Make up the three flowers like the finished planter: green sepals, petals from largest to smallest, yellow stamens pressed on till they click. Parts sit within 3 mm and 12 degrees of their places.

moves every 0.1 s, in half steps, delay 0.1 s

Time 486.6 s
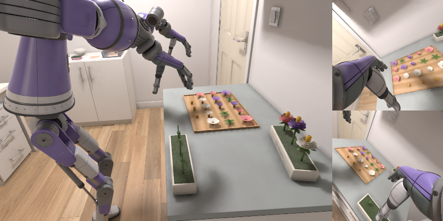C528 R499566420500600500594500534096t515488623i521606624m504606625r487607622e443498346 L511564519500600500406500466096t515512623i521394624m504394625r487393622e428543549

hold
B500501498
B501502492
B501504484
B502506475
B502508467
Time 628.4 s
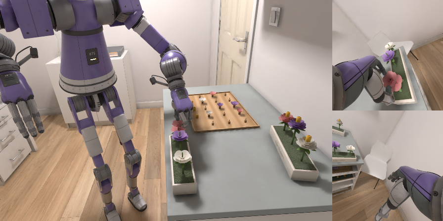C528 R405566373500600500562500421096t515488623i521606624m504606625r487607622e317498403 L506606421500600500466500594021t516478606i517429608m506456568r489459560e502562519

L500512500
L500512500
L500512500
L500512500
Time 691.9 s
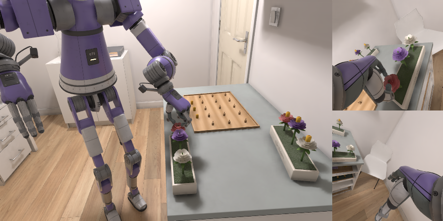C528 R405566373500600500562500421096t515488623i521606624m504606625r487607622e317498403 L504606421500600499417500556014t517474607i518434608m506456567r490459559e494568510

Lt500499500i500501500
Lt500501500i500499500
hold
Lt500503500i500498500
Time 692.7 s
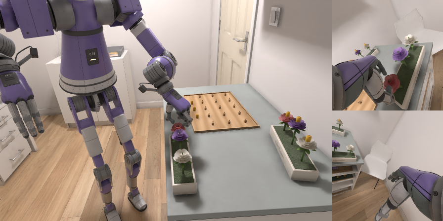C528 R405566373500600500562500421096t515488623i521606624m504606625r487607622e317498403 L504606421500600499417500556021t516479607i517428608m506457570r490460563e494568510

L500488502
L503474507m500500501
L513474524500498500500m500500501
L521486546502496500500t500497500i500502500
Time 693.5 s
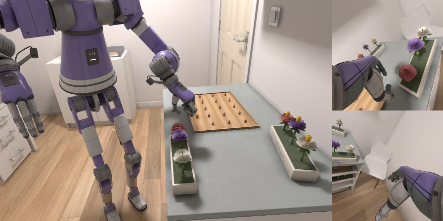C528 R405566373500600500562500421096t515488623i521606624m504606625r487607622e317498403 L510604435500600500415500552016t517475606i517431607m506456574r490459566e497565523

L538538587500490500500t500500499i500503499m500500501
L537538588500492500500t500492497i501510496m500500498r500500498
L538536587500492500500t500500501i500501500m499500500r500500501
L539536589500492500500t500501501i499497502m500500501
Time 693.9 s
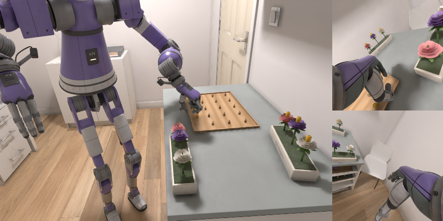C528 R405566373500600500562500421096t515488623i521606624m504606625r487607622e317498403 L520613456500600500411500546008t517470605i518438605m506456573r490459565e499559541

L538538587500492500500m500500501
L536538584502492500500
L530536567502492500500e503466537
L523532550500494500500
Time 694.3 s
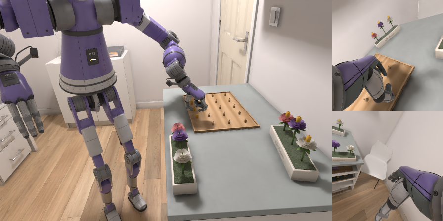C528 R405566373500600500562500421096t515488623i521606624m504606625r487607622e317498403 L528621474500600500409500540014t517474606i517433608m506457574r490459566e499551555

L512524528
L504518515
hold
L500504500
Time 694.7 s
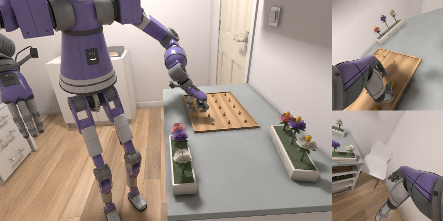C528 R405566373500600500562500421096t515488623i521606624m504606625r487607622e317498403 L530625479500600500408500539014t517474606i517432608m506457574r490459566e499548559

hold
hold
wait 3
L502514500
L504528501
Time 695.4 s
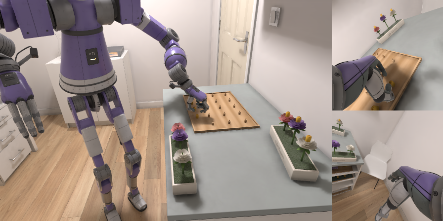C528 R405566373500600500562500421096t515488623i521606624m504606625r487607622e317498403 L530625479500600500408500539014t517474606i517432608m506457574r490459566e499548559

L502530500
L500522498
hold
hold
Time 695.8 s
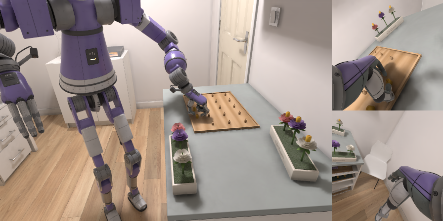C528 R405566373500600500562500421096t515488623i521606624m504606625r487607622e317498403 L530631479500600500408500539014t517474606i517432608m506457574r490459566e497551557

L500500500
Lt501495500i501505500
hold
Li500505500
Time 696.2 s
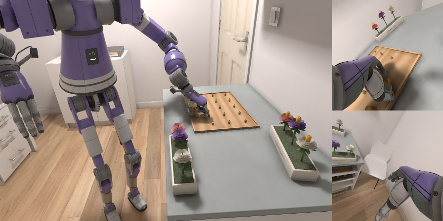C528 R405566373500600500562500421096t515488623i521606624m504606625r487607622e317498403 L530631479500600500408500539011t517471606i518435608m506457574r490459566e497551557

Lt500498500i500505500
Li501505500
Lt500498500i501505500
Lt500497500i501505500
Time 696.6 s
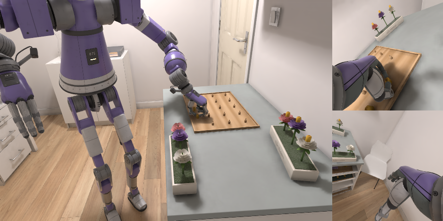C528 R405566373500600500562500421096t515488623i521606624m504606625r487607622e317498403 L530631479500600500408500539004t518468606i518441608m506457574r490459566e497551557

Lt500500499i500502499r500500499
Lt500496498i500505497m500500498r500500497
Lt501492496i501508495m500500497
L500492500m500500497r500500497
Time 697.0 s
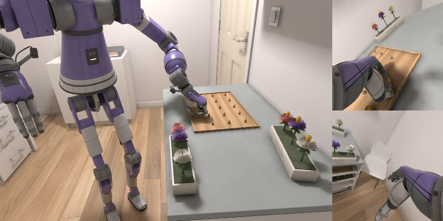C528 R405566373500600500562500421096t515488623i521606624m504606625r487607622e317498403 L530631479500600500408500539003t518467606i518442608m506457573r490459565e497551557

L500476498t501491496i502510495m500500497r500500497
L498454488500502500500m500500497
L494434471500506500500m500500497r500500497
L489424450500512500500m500500497r500500497
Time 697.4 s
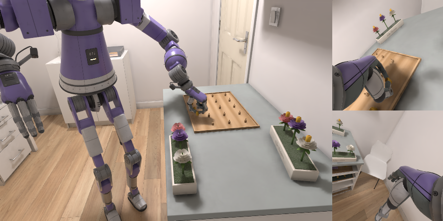C528 R405566373500600500562500421096t515488623i521606624m504606625r487607622e317498403 L530626478500600500408500539002t518466606i518442608m506457569r490459561e498549558

L484428431500518500500
L482438416500522500500m500500497r500499497e523512453
L479448408502524500500e521522440
L478456404500524500500
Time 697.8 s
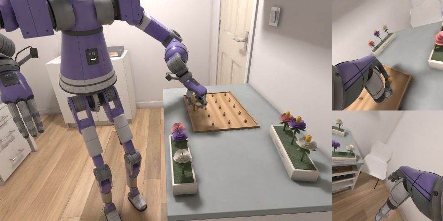C528 R405566373500600500562500421096t515488623i521606624m504606625r487607622e317498403 L527610462500600500414500552002t518466606i518442608m506456565r490459557e503549552

L478462404500524500500m500499498r499499499
L476466401500524500500
L476470401500524502500
L477470397498526502500
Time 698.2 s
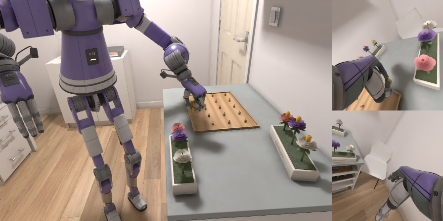C528 R405566373500600500562500421096t515488623i521606624m504606625r487607622e317498403 L522603444500600500423500564002t518466606i518442608m506456563r490458556e505555536

L479472400498526500500
L477472399500524500500
L477472399500524500500
L477474399498524500500
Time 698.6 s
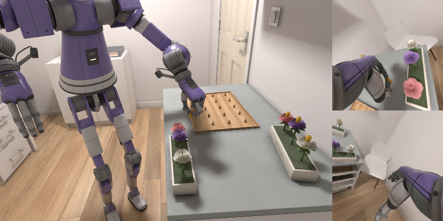C528 R405566373500600500562500421096t515488623i521606624m504606625r487607622e317498403 L517596420500600500438499579002t518466606i518442608m506455563r489458556e506558517

L477476397498526500500e497482409
L477480397500526500500
L479482398498526500500
L475492397498526500500
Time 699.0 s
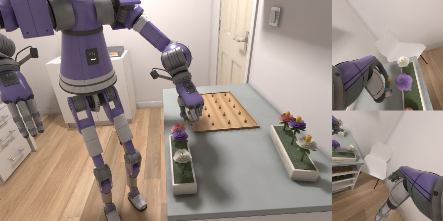C528 R405566373500600500562500421096t515488623i521606624m504606625r487607622e317498403 L512592398500600501454499589002t518466606i518442608m506455563r489458556e505555497

L475502397498526500500
L479516412500522500500
L487530437498514500500
L493534467498508500500
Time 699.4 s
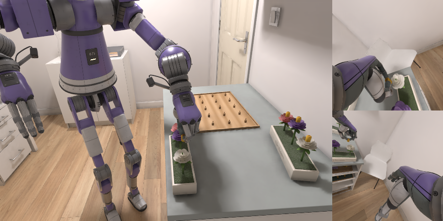C528 R405566373500600500562500421096t515488623i521606624m504606625r487607622e317498403 L507593378500600501470499596002t518466606i518442608m506455563r489458556e499549478

L498530488
L500516498
L500508500
hold
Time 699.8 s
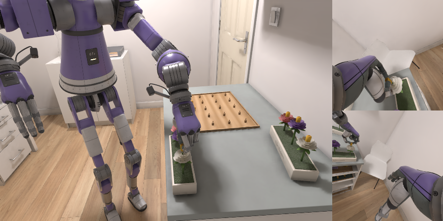C528 R405566373500600500562500421096t515488623i521606624m504606625r487607622e317498403 L506598375500600500473500596002t518466606i518442608m506455563r489458556e495549473

hold
hold
L502500500
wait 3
L500502500
L498506498
